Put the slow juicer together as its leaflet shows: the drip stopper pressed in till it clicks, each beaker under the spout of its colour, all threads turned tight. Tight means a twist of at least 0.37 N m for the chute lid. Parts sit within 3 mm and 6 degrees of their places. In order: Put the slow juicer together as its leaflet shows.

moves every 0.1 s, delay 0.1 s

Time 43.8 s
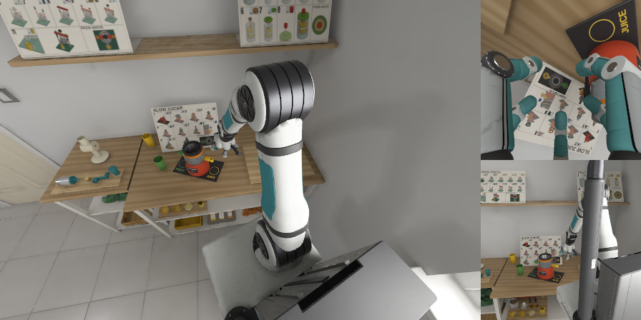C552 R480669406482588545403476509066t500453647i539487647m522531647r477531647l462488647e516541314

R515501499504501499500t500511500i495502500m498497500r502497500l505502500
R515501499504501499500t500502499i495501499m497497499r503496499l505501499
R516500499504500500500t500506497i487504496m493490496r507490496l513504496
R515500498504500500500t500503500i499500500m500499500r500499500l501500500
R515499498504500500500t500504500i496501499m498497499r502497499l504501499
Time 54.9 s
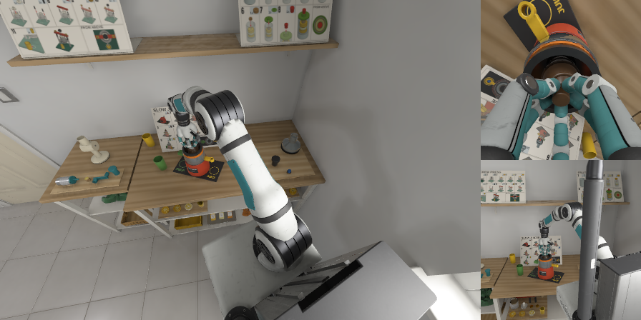C552 R433669409500600500401500515015t500485647i515496646m509513646r491513647l485495647e490565334

R502503500
R502504499
R502504499
R501502499
hold
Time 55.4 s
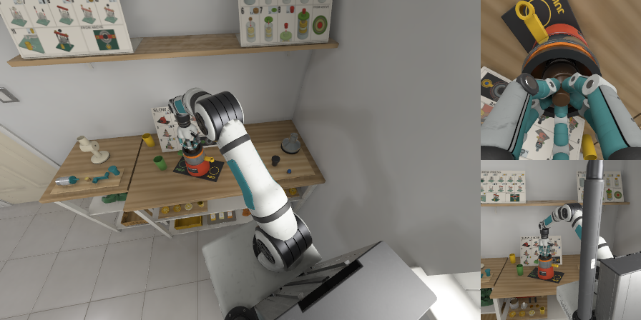C552 R433671409500600499401500515015t500485647i515496646m509513646r491513647l485495647e489566335

hold
Rt500516491i477505486m486482486r514478484l522509485
Rt500505498i492502496m495494496r505492496l508503496
Rt500499500i500501500m500501500r500501500l500499500
Ri501500500
Rt500500499m500500499r500500499l500500499
R502501499t500500499i500500499m500500499r499500499l499500499
Rt500498499i502499499m501502499r498502499l497500499
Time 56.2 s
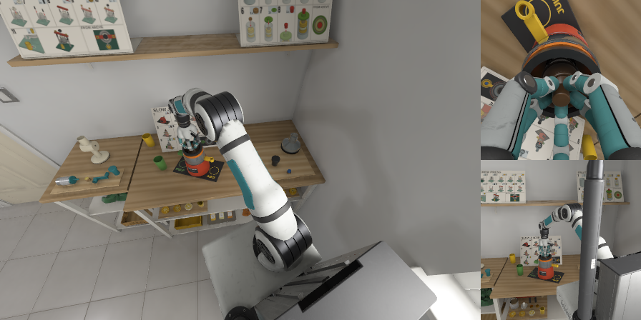C552 R433671409500600499401500515020t500482647i517495647m511514646r490515647l483494647e489567335

R502497499i501500499m501501500l498500500
R502489500t500495500i504499499m503504500r497504500l495499500
R504481500501500501500t500493500i507498500m504506500r496506500l494498500
R516479503505500503500t500491500i509497500m506508500r495507500l491497500
R530482506510500506500t500490500i510496501m507509501r494508500l490497500
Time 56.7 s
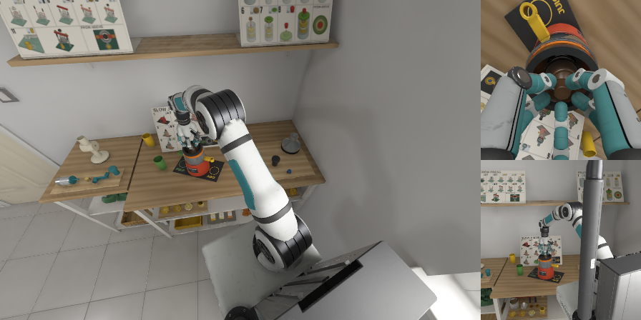C552 R435666409499600500401499515032t500476646i522493646m514519646r486520647l478493646e491564334

R544487509515500509500t500489500i511496500m507510500r493509500l489496500
R553493512519500509500t500489500i511496500m507510500r493509500l489496500
R557496513521500508500t500489500i511496500m507510500r493509500l489496500
R557498513521500507500t500489500i511496500m507509500r493509500l489496500
R558499513522501505500t500489500i511496500m507509500r493509500l489496500
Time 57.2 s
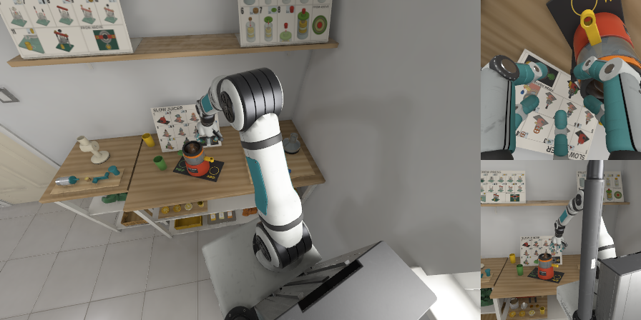C552 R460662417484593532403479511066t500459646i538488646m524534646r476532647l462488646e507547323

R557501514521502503500t500489500i511496500m507509500r493510500l489496500
R550503513518502501500t500489500i511496500m507510500r493510500l489497500
R543505512515501500500t500489500i512496500m507510500r493510500l489497500
R542508512512502498500t500489500i512497500m507510500r493509500l489497500
R549514515506502496500t500489500i511497500m507509500r493509500l489496500
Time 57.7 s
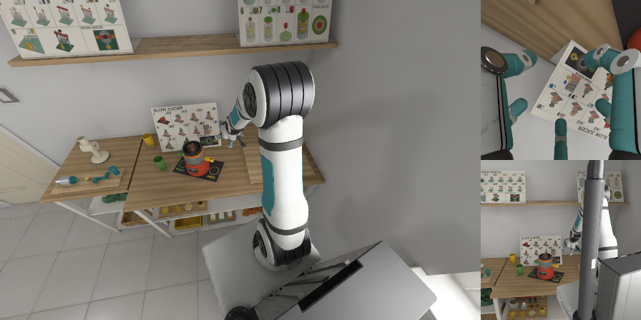C552 R486663425481577561404473505101t500441646i555482646m535548646r466547647l445482647e518542318

R554518517500503493500t500489500i511497500m507509500r493509500l489496500
R556517517495503492500t500489500i511496500m506509500r493510500l489496500
R557513517491503492500t500489500i511496500m506509500r493510500l489496500
R558510516489502492500t500490500i510496500m506509500r494509500l489497500
R559509516488502494500i507498500m504505500
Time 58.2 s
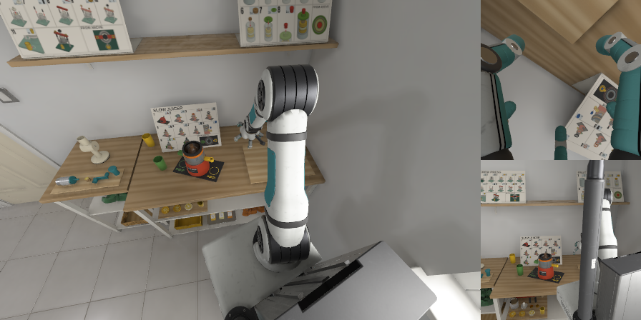C552 R515672434494582557401486510137t500423647i572477647m545562647r455562647l428476647e525547327

R559509515488502495500
R558509515488501495500
R557508515487501496500
R556507515487501497500
R556507515487501498500
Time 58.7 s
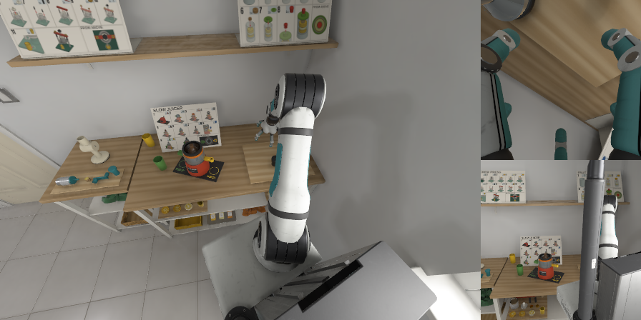C552 R546678442503594535401497514146t500418646i577475647m548565647r453565647l423475647e535556338

R556507515487501499500
R554507515487500500500
R551507514488500501500
R546506512490500501500
R539504510492500501500
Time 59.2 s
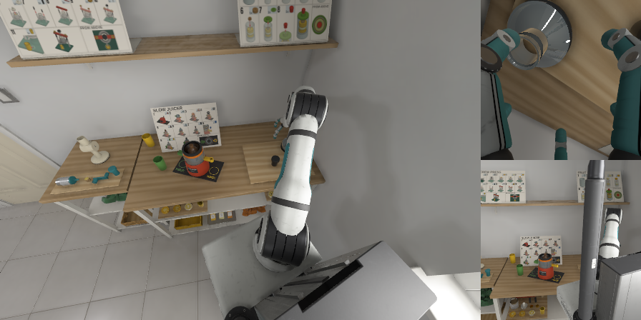C552 R576683450502599511401501514146t500418646i577475647m548565647r453565647l423475647e549575352

R532503508493500501500
R526502506494500501500
R518501504497501501500
R509500502499500501500
R503499500
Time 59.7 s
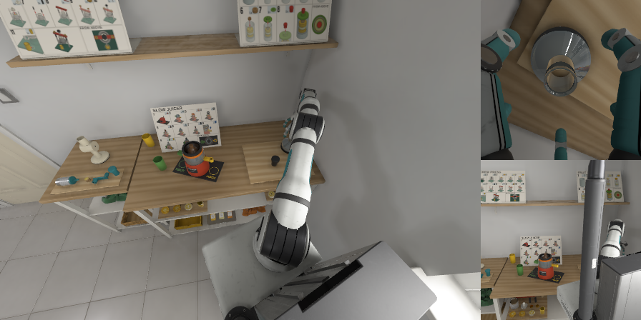C552 R590685454500600500401500515146t500418646i577475647m548565647r453565647l423475647e557597359

R500499499500500499500
hold
hold
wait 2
R498498498
hold
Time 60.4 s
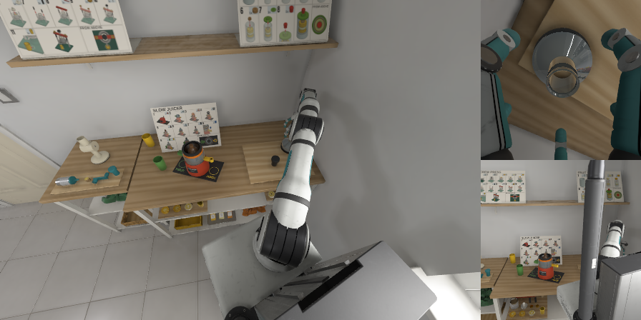C552 R590685454500600500401500514146t500418646i577475647m548565647r453565647l423475647e558599360

hold
hold
R499508498t500503500i498500500m499499500r500499500l501500500
R499519498t500502500i499500500
R499530498t500509501i488504502m492490502r507490502l512504502
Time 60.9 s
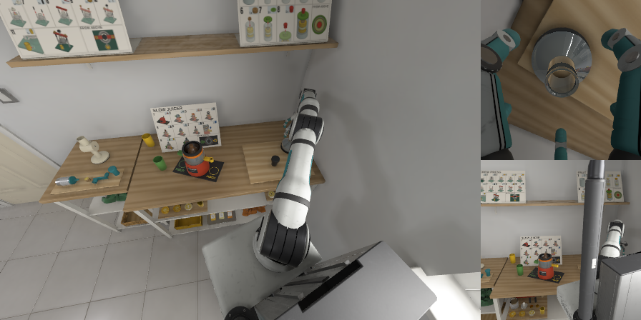C552 R590686454500600500401500514145t500419647i577475647m547565647r453565647l423475647e558599360

R499537499500500501500t500501500i499500500m499500500r500500499l501500500
R499540499t500501500i498501500m498498500r501499500l502501500
R500538499t500497500i504499499m503503499r498503499l497499499
R500531498t500499500
R500522498
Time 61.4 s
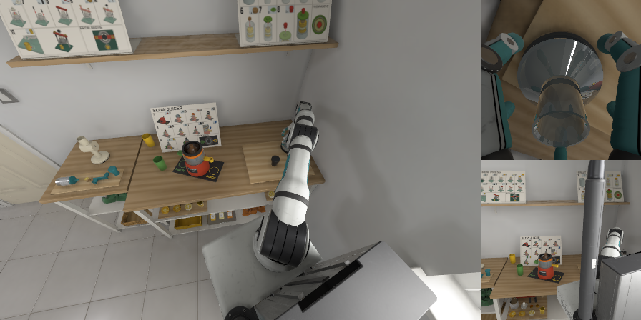C552 R590706454499600499401499514137t500423647i572476647m544561647r455562647l427477647e559612362

R500511499
hold
hold
Rt500503500i499500500m499500500
Rt500506500i496501500m497497500r503497500l504501500
Rt500509500i493502500m495494500r505494500l507502500
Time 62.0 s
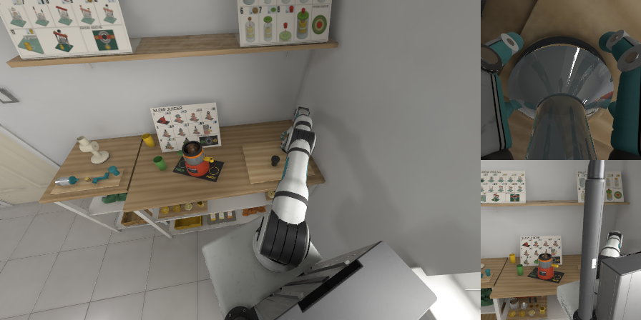C552 R590713454499600500401499514139t500423647i574476647m546563647r454563647l426476647e559617362

Rt500510500i491503500m494492500r506492500l510503500
Ri490503500m494491500r506491500l510503500
Rt500499500i501500500m501500500r499500500l499500500
Rt500504501i487504501m491488501r508488501l513504501
Rt500517500i471510498m481474498r518475498l529509498
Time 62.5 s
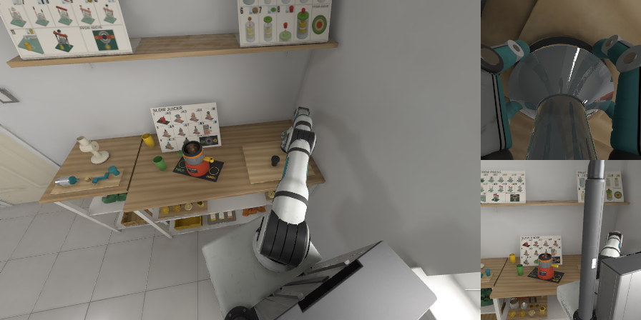C552 R590713454499600500401499514123t500431647i566478647m541556647r459556647l434479647e559617362

Rt500527498i459514493m474465493r526466493l541513493
Rm476466493l540514493
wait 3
R499489498l539513493
R496479498
R486471496
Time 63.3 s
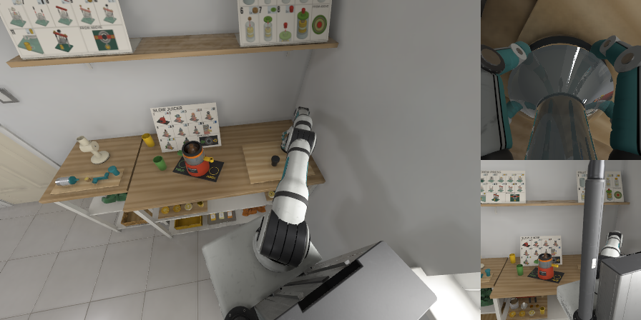C552 R590712453499600499401499514118t500433647i564478647m539554647r461554647l437479647e559616362

R474471491
R459473488
R448477485
R444479483
R444479483
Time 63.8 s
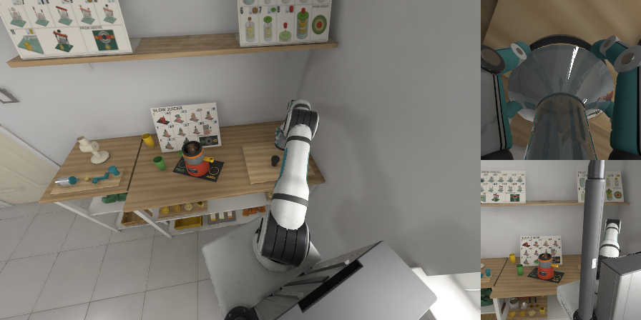C552 R573698449500600500401500514118t500433647i564478647m539554647r461553647l437479647e550591360

R444479483
R444479483
R445478483500500500500
R445478484
R445478484
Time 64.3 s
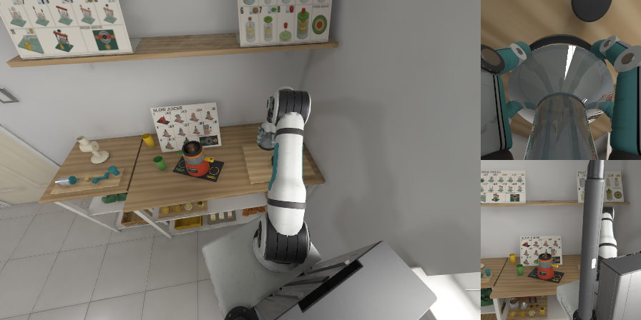C552 R542687440500600500401500514118t500433647i564478647m539554647r461553647l437479647e536572352

R445478484
R445477484
R445477484
R446476484
R447476484
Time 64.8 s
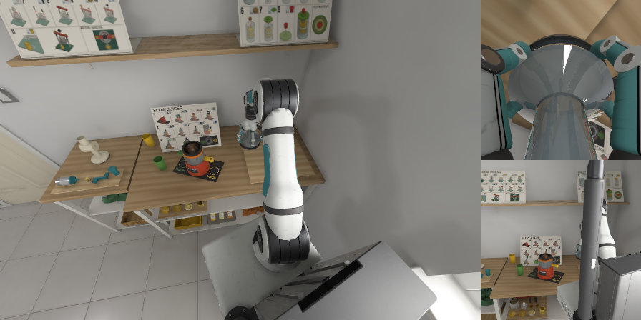C552 R512676431500600501401500514118t500433647i564478647m539554647r461553647l437479647e523561344

R447476484
R446476484m477466493l539512493
R446476484
R446478484
R445480485
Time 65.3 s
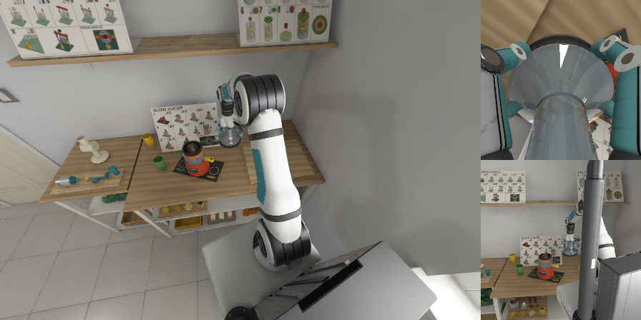C552 R482663423500600500401500514118t500433647i564478647m539554647r461553647l437479647e512555335

R445483484
R444486484
R444489483
R445493483
R449499485
